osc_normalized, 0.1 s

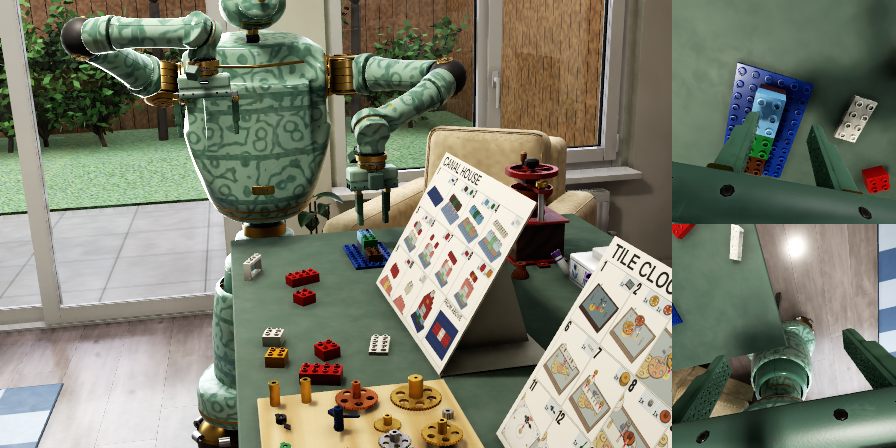R 450 -119 300, 0 0 -100, 0 -100 0, 110. L 480 238 77, 0 0 -100, -10 100 0, 48. Base. Camera 2179 -53 560, -95 12 -27, 13 99 -4

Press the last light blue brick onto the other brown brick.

[0.000, 0.000, 0.000, 0.000, 0.000, 0.000, -1.00, -0.033, 0.130, 0.000, -0.001, 0.000, 0.079, 0.12, 0.000, 0.000, 0.000]
